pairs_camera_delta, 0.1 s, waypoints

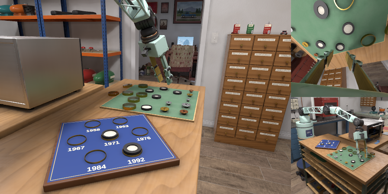R 104 -102 1024, 33 75 58, -66 -25 70, 57. Base. Camera 1155, 2 -95 -31

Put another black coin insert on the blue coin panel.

position x=+0 y=+10 z=+3 rotation rx=+0.3 ry=+0.4 rz=+0.0 | base forward=+0 left=+1 turn_left=+0.0
